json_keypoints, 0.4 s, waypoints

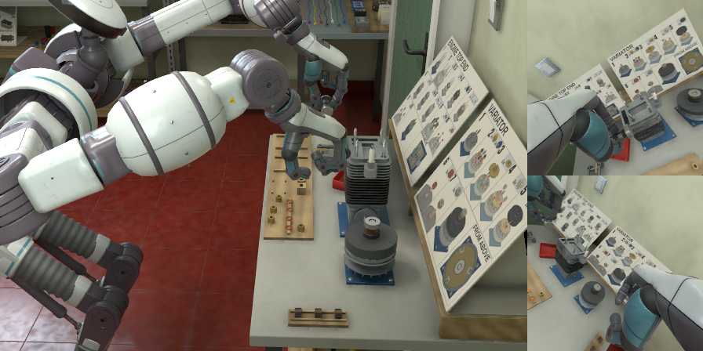R 719 -444 286, 0 0 -100, 94 34 0, 8, tips 24 38 133, 26 79 135, 8 54 93. L 749 -75 282, -1 0 -100, -100 -9 1, 1, tips 21 -43 153, 24 -73 155, 9 -56 79. Base. Camera 686 -1513 896, -5 87 -49, 100 5 -1
{"right": {"points": [718.9, -444.1, 406.1, 705.8, -448.9, 286.1, 732.3, -439.3, 286.2], "thumb": [24.3, 37.7, 133.4], "index": [26.4, 78.5, 135.2], "middle": [8.4, 54.1, 93.0]}, "left": {"points": [750.0, -75.1, 401.6, 738.5, -75.8, 281.7, 759.8, -74.0, 281.6], "thumb": [21.4, -42.9, 152.9], "index": [24.0, -73.3, 154.6], "middle": [8.6, -56.1, 79.0]}, "base": [0.0, 0.0, 0.000]}

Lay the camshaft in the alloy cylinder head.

{"right": {"points": [719.0, -444.3, 406.0, 705.9, -449.0, 285.9, 732.5, -439.3, 286.0], "thumb": [24.3, 37.8, 133.4], "index": [26.0, 78.1, 135.5], "middle": [9.1, 54.2, 92.6]}, "left": {"points": [827.3, -127.0, 408.7, 817.8, -128.0, 288.6, 837.7, -126.3, 288.7], "thumb": [23.4, -57.2, 148.6], "index": [25.9, -59.3, 150.1], "middle": [8.5, -56.2, 79.0]}}
